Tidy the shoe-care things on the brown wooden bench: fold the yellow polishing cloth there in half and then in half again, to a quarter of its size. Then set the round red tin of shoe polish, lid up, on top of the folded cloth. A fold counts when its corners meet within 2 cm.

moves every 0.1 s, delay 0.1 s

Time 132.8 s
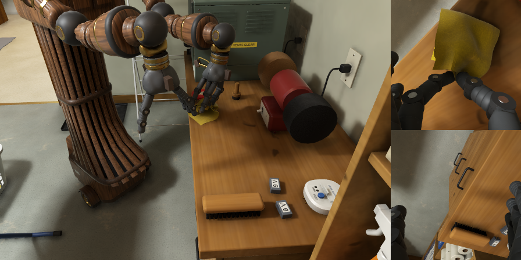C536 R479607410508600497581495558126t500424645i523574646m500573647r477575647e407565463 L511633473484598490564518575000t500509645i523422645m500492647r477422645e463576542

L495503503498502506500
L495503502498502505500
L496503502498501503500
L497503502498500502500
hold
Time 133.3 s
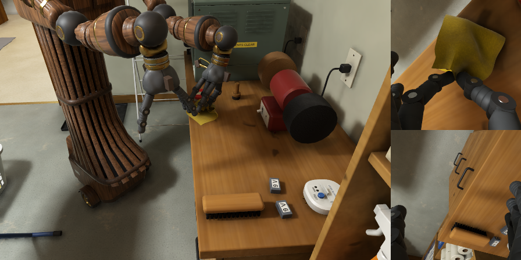C536 R479607410508600497581495558126t500424645i523574646m500573647r477575647e407565463 L508634474476596486564527572000t500509645i523422645m500492647r477422645e464578545

hold
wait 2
L499497500
L499495501
L498494502
L498494502
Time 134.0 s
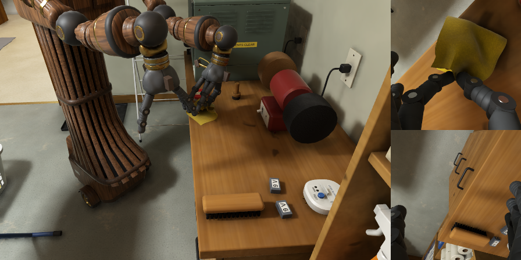C536 R479607410508600497581495558126t500424645i523574646m500573647r477575647e407565463 L508634474475596485564528572000t500509645i523422645m500492647r477422645e464579546

L498496501
hold
hold
hold
hold
L501502500
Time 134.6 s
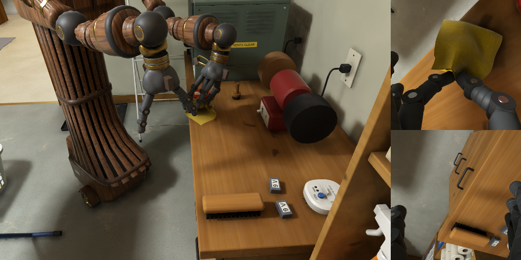C536 R479607410508600497581495558126t500424645i523574646m500573647r477575647e407565463 L507632474475596485564528572000t500509645i523422645m500492647r477422645e463580546

L501505500
L504506499
L507506498
L508507497499500499500
L507508497499500498500
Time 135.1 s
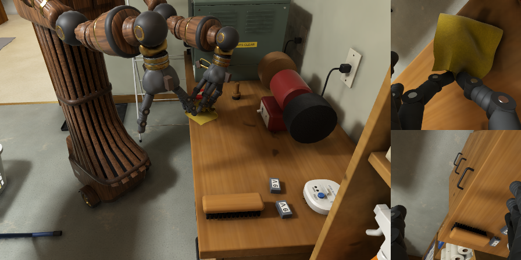C536 R479607410508600497581495558126t500424645i523574646m500573647r477575647e407565463 L509635474475596485564528572000t500509645i523422645m500492647r477422645e465578545

L507506496500500498500
L505505496500500498500
L503505496
L501504496499500499500
hold
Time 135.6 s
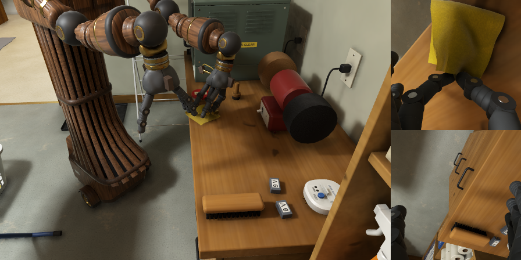C536 R479607410508600497581495558126t500424645i523574646m500573647r477575647e407565463 L512639472478596485565526572000t500509645i523422645m500492647r477422645e467573544

hold
L500500500
hold
hold
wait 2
L497502499
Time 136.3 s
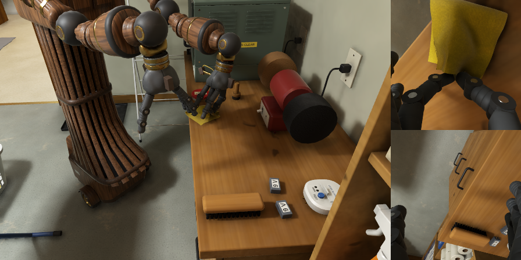C536 R479607410508600497581495558126t500424645i523574646m500573647r477575647e407565463 L512639471478596484565526571000t500509645i523422645m500492647r477422645e468573544

L495504498
L495505498
L496505499
L497506500501500499500
L499505501502500498500
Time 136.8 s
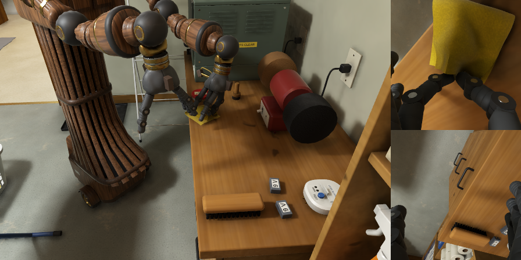C536 R479607410508600497581495558126t500424645i523574646m500573647r477575647e407565463 L511642470478596484565526571000t500509645i523422645m500492647r477422645e467573543

L501504501502500497500
L501503501502500497500
L499502500503500496500
L497501499504500494500
L496501497504501494500
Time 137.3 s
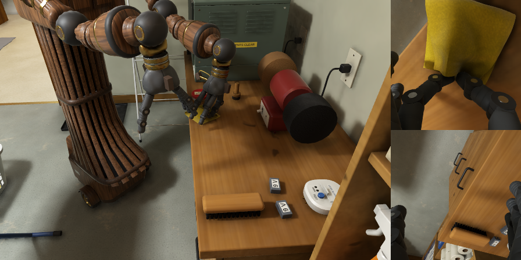C536 R479607410508600497581495558126t500424645i523574646m500573647r477575647e407565463 L511644471484598489566519573000t500509645i523422645m500492647r477422645e465573542

L496501497503501494500
L497500499
hold
hold
L500500500
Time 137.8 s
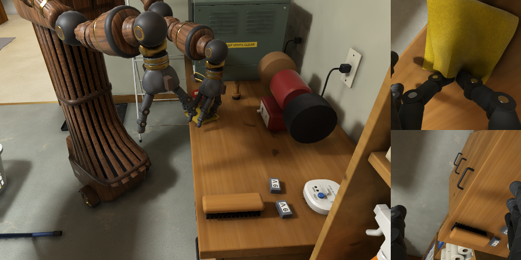C536 R479607410508600497581495558126t500424645i523574646m500573647r477575647e407565463 L509644470491599493568511573000t500509645i523422645m500492647r477422645e461575540

hold
L500500500501499499500
L499501500502500497500
L498501500502500495500
L499502500503499495500
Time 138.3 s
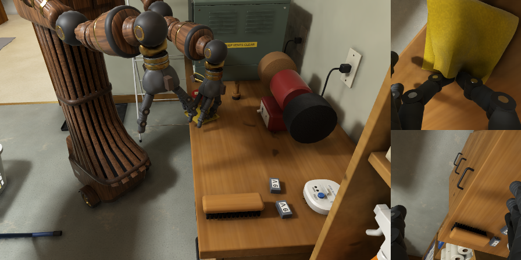C536 R479607410508600497581495558126t500424645i523574646m500573647r477575647e407565463 L509645470493600495568508573000t500509645i523422645m500492647r477422645e461575540

L499502499504498495500
L499502499503499497500
hold
hold
L500502500500499500500m500516493
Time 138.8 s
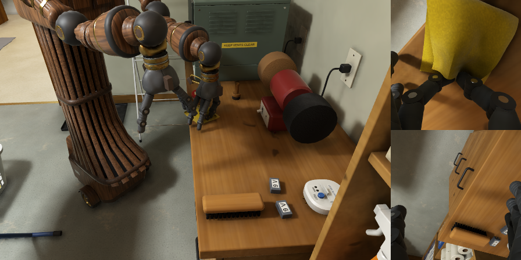C536 R479607410509600497581495558126t500424645i523574646m500573647r477575647e407565463 L509645469500600500567500574000t500509645i523422645m500492647r477422645e459574538

L499502498501498500500t500496497i500493497m500510495r500494497
L498502497501497500500t500505499i500486492m500498498r500484490
L498502497t500511500i500481489m500490499r500483489
L498502498500498500500t500511500i500486491m500488500r500487491
L498501498500498500500t500511501i500488491r500490493
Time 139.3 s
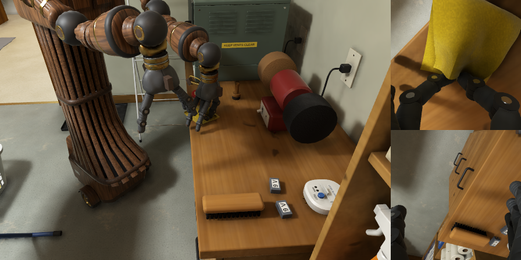C536 R479607410508600497581495558126t500424645i523574646m500573647r477575647e407565463 L509645468500600501565499576004t500512644i523410639m500490646r477410638e459572537

L499501498500498500500t500510501i500493494
L499501498500498500500t500509501r500495496
L499501498500498500500r500497497
L499501499500498500500
hold
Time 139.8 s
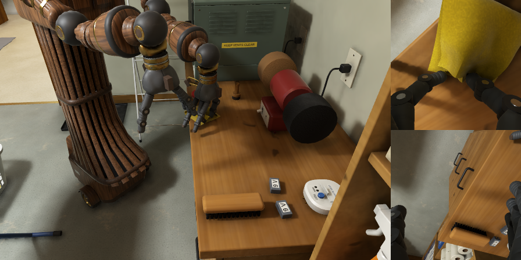C536 R479607410508600497581495558126t500424645i523574646m500573647r477575647e407565463 L508645467501600501561498579024t500523644i523398630m500480647r477399630e459570535

L500501500t500502501
hold
Lt500501502
Lt500500502
Lt500499501
Lt500497500m500503500
L500499500t500495498m500507498
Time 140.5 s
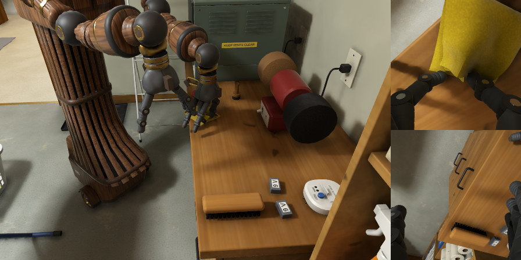C536 R479607410509600497581495558126t500424645i523574646m500573647r477575647e407565463 L508645467501600502561498579025t500523646i523398629m500480647r477398629e459569535

L500496500t500485494i500504504m500521491r500502502
L499493500t500494498i500501500m500507498r500500501
L499490501500501500500t500488496i500504503m500515494r500502502
L500490502500505500500t500505503i500498498m500489505r500499499
L500491502499508500500r500499499
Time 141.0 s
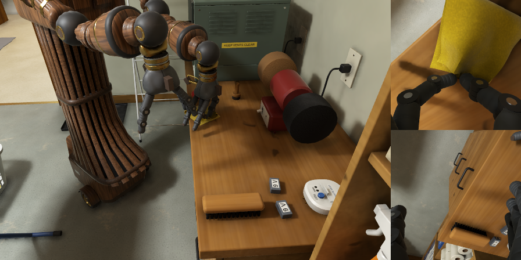C536 R479607410508600497581495558126t500424645i523574646m500573647r477575647e407565463 L508643467501600502561498579001t500513642i523401631m500495642r477398630e458571536

L500495503499510500500
L500498503500510500500
L500498503500510500500i500499499
L499498503500510501500
L499499503
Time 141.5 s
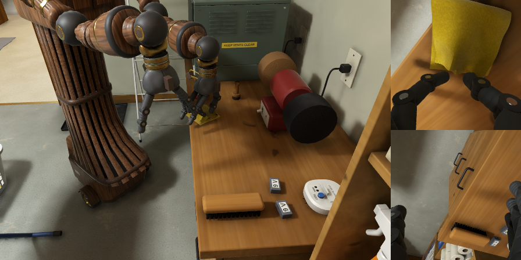C536 R479607410508600497581495558126t500424645i523574646m500573647r477575647e407565463 L508640468501600500574499567017t500518645i523398629m500484647r477397629e456575537

L500499501500502500500
hold
hold
hold
hold
L500499498500493500500
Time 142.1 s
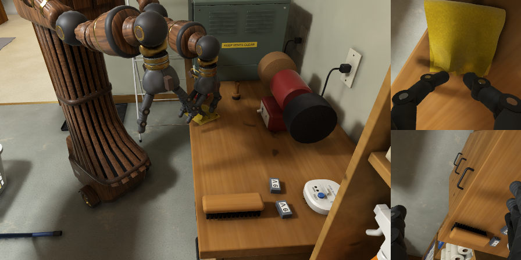C536 R479607410508600497581495558126t500424645i523574646m500573647r477575647e407565463 L507640469500600500578500562017t500519645i523398629m500484647r477397629e456576538

L500499497500486500500
L500501497500483500500
L501503498500484500500
L501506499500490500500
L501508500500496500500
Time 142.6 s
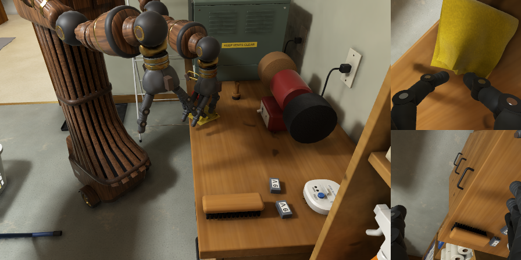C536 R479607410508600497581495558126t500424645i523574646m500573647r477575647e407565463 L508641468500600501562499579017t500519645i523397629m500484647r477397629e458573536

L500507500500501500500
L499505501500505499500
L498503501500510499500
L497502502500515500500
L498501502500515500500
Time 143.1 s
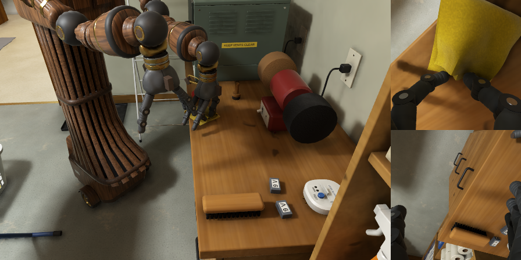C536 R479607410508600497581495558126t500424645i523574646m500573647r477575647e407565463 L508644468501600501565499576017t500519645i523397629m500484647r477397629e458573536

L498501502501513500500
L499501501501508499500
L500502500500504499500
L500503500
L500502501
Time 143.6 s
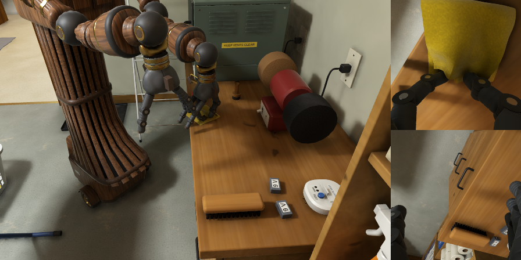C536 R479607410508600497581495558126t500424645i523574646m500573647r477575647e407565463 L507645468502600501579498561017t500519645i523397629m500484647r477397629e457574537

L500502501
Lm500499500
hold
hold
L499502500500496501500t500507500m500493500
L499502498500493501500t500508500m500492500
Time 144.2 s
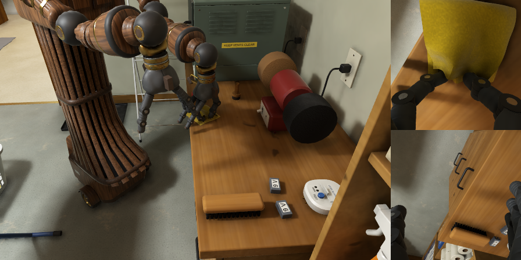C536 R479607410508600497581495558126t500424645i523574646m500573647r477575647e407565463 L507645468502600501579498562017t500519645i523397629m500483646r477397629e457574537

L499502498500492500500t500508499m500491500
L499501498500492500500t500507500
L499501498500492500500t500506500
L499501499500493500500t500497500i500501501m500506499r500501501
L500501499500495500500t500484496i500504503m500523492r500505504
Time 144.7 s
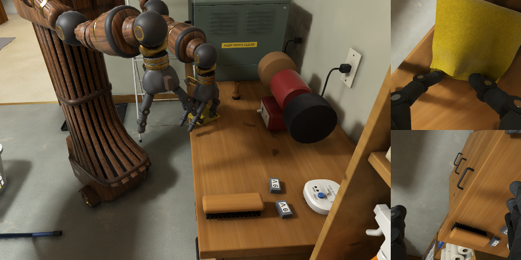C536 R479607410508600497581495558126t500424645i523574646m500573647r477575647e407565463 L507645467502600501569498573033t500526644i523398629m500475646r477397629e458572536

L500501499500496500500t500471488i500505505m500541479r500506505
Lt500467483i500506505m500543472r500506505
Lt500478490i500506505m500524486r500506505
Lt500485494i500506505m500517492r500506505
L500499501t500490497i500507505m500510497r500507505
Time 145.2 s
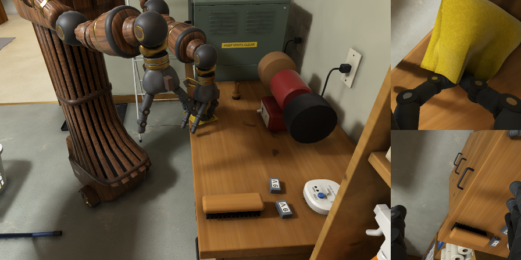C536 R479607410508600497581495558126t500424645i523574646m500573647r477575647e407565463 L507646466502600502565498576000t500512641i523405635m500496639r477405635e458570535

Lt500495500i500507505m500504501r500507504
Lt500498501i500507504m500499503r500507504
Lt500499501i500506504m500497503r500507504
Li500504502r500507504
Li500501500m500497502r500503501
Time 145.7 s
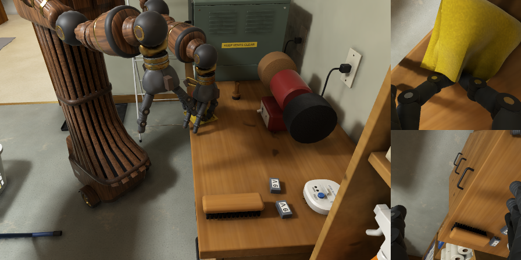C536 R479607410508600497581495558126t500424645i523574646m500573647r477575647e407565463 L507646467502600502565498576001t500512643i523414642m500493643r477415642e458571535

Lt500500501i500497498m500497502r500497498
L500499500t500501501i500495497m500497502r500492495
L500498500i500493496r500491495
L500498500i500494495r500492495
Li500494496r500493496
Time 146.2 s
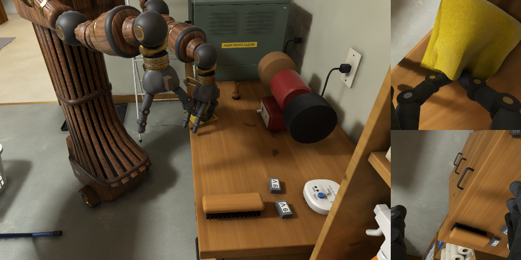C536 R479607410508600497581495558126t500424645i523574646m500573647r477575647e407565463 L507645467502600502565498576005t500512644i523409639m500490646r477410639e458571535

Li500495496r500495496
Li500496497r500496497
Lm500499500r500497498
Lt500507501i500497498m500493501r500499499
L500499500t500518502i500495496m500481502r500496497
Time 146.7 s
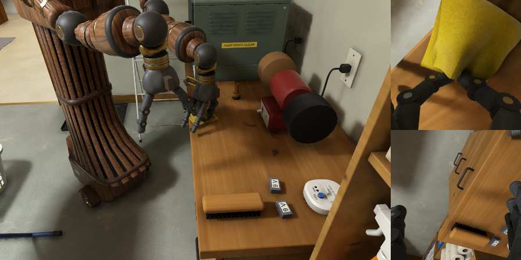C536 R479607410508600497581495558126t500424645i523574646m500573647r477575647e407565463 L507645467502600502565498576006t500513644i523403634m500489646r477404635e458571535

L500498500t500525501i500495496m500475501r500494495
L500498500t500522500i500497497m500479500
L501498499r500496496
L501497499i500498498
L503495498i500497497
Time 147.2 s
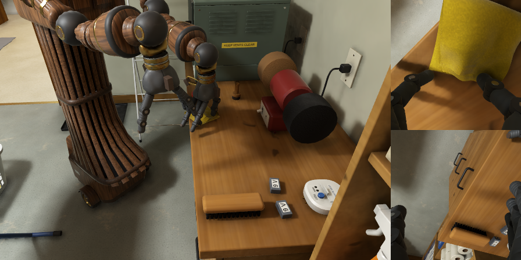C536 R479607410508600497581495558126t500424645i523574646m500573647r477575647e407565463 L507644466502600501565498576057t500538645i523400632m500463647r477399631e458570535

L503494498r500496496
L505490499r500496496
L506486502
L509482506
L511480511
